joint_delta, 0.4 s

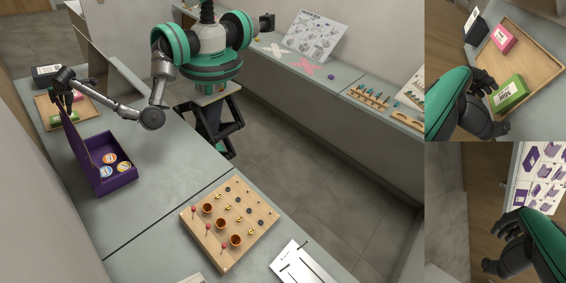R joints 16 89 -30 134 94 -21 -96, 437 -189 908, 80 12 -59, -25 95 -16, 44, tips 15 17 124, 21 76 125, 4 76 126, -13 77 121, -28 79 109. L joints -34 31 78 114 72 -84 -48, 212 627 925, 1 25 -97, -99 11 2, 57, tips 15 -11 124, 21 -83 125, 4 -83 125, -13 -84 121, -28 -86 109. Torso joints 238. Base. Camera -715 704 1574, 45 -51 -73, -66 -74 11

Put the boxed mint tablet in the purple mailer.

R500500500500500500500501t500499500i500499500m500500500r500500500l500500500 L525562435425488531487522t500511500i500489500m500489500r500490500l500491498
